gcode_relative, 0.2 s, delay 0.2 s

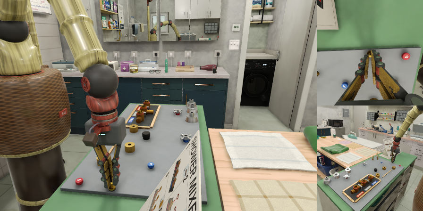R 572 -366 926, 1 0 -100, -100 -1 -1, 6. Base. Camera 778 -818 1307, -14 93 -33, 99 14 -2

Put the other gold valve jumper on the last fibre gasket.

G91 G1 X-1.6 Y25.3 Z15.3 A0.0 B0.0 C0.0 S0.0
